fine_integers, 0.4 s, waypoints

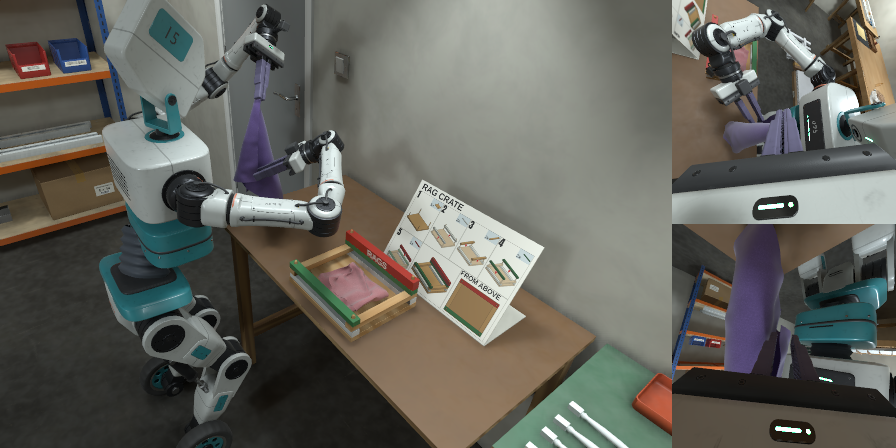R 334 -27 243, -60 62 -50, -72 -70 0, 26. L 363 3 479, -45 -55 -71, -80 -10 59, 2. Base. Camera -269 -1211 941, 51 66 -56, 81 -59 4
33431,-2691,24274,-22324,9456,12939,2581,36294,346,47872,18890,-14067,-457,241,0,0,0

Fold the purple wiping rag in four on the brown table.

32052,-1582,23257,-22326,9450,12930,2581,36283,333,47883,18884,-14071,-457,358,13,-6,0
